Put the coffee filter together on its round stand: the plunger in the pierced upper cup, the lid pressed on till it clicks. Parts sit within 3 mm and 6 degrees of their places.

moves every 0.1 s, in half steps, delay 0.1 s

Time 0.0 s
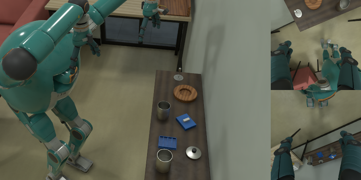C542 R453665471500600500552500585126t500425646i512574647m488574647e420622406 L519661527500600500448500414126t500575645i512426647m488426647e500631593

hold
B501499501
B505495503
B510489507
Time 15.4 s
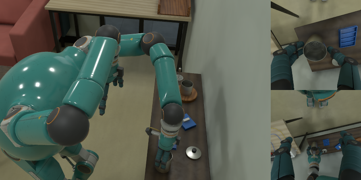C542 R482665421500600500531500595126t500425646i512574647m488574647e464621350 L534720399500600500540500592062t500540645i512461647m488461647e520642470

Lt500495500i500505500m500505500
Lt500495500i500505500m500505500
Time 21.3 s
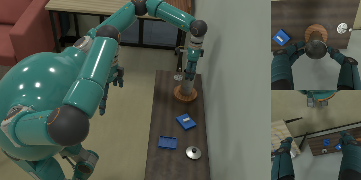C542 R482665421500600500531500595126t500425646i512574647m488574647e465622350 L569701505500600500521500598059t500539645i512462646m488462646e508640548

L501456507t500496500i500504500m500504500
L498440527t500488500i500512500m500512500
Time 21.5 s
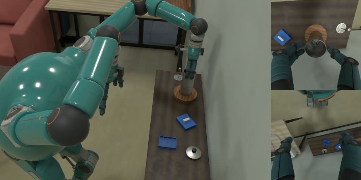C542 R482665421500600500531500595126t500425646i512574647m488574647e465622350 L569698505500600500521500598063t500540645i512460646m488460646e508639548

L496440547t500488500
L494464566t500488500i500512500m500512500
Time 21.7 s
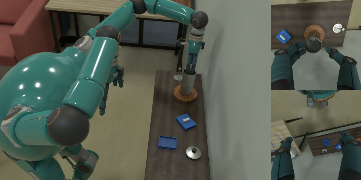C542 R482665421500600500531500595126t500425646i512574647m488574647e465622350 L569691508500600500521500598048t500533645i512467646m488468646e507638549

L493490575t500489500i500512500m500511500
L494506566t500496499i500503499m500503499
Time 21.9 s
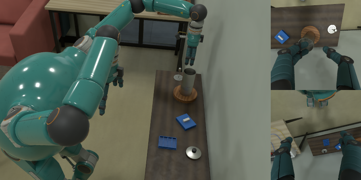C542 R482665421500600500531500595126t500425646i512574647m488574647e465622350 L568688516500600500521500598035t500526645i512474646m488474646e504639552

L495514555t500498500i500502500m500502500
L493528559501498502500t500498500i500502500m500501500
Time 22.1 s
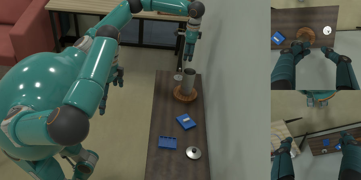C542 R482665421500600500531500595126t500425646i512574647m488574647e465622350 L567689523500600499521501598028t500523645i512477646m488477646e501641556

L492542570t500490498i500508499m500507499
L492562570t500500501i500501500m500501500
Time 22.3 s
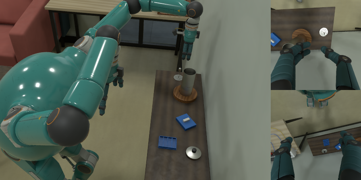C542 R482665421500600500531500595126t500425646i512574647m488574647e465622350 L566693529500600500521500598026t500521645i512478646m488478646e499643559

L494578561t500494498i500505499m500505499
L497578538t500503501i500499501m500500501
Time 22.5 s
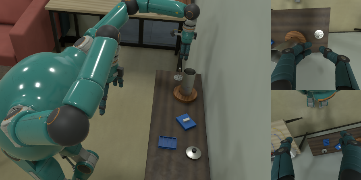C542 R482665421500600500531500595126t500425646i512574647m488574647e465622350 L565700537499600500521500598021t500518645i512481646m488480646e496646562

L498570520i500500501
L498552507
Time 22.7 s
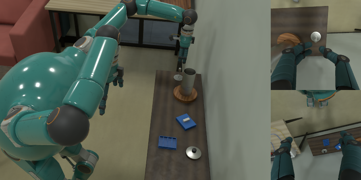C542 R482665421500600500531500595126t500425646i512574647m488574647e465622350 L565708540499600500521500598019t500518645i512482646m488481646e495649564

L498536501
L500516500
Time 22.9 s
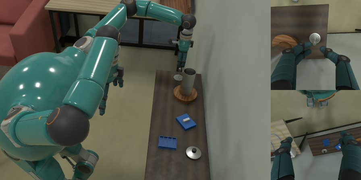C542 R482665421500600500531500595126t500425646i512574647m488574647e465622350 L565714541499600500521500598022t500520645i512481647m488481647e495650565

L500506500
hold
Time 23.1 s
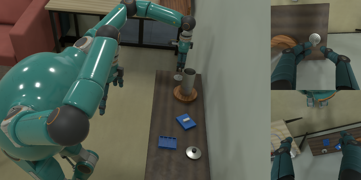C542 R482665421500600500531500595126t500425646i512574647m488574647e465622350 L565715541500600500521500598022t500520645i512481647m488481647e495650565

hold
L500514500
L500528500t500496500i500504500m500504500
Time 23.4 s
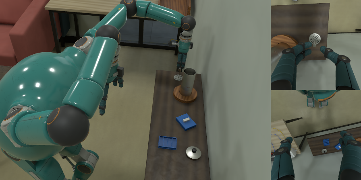C542 R482665421500600500531500595126t500425646i512574647m488574647e465622350 L565715541500600500521500598022t500520645i512481647m488481647e495650565

L500530500500502500500t500498499i500502499m500502499
L500524500t500497499i500503499m500503499
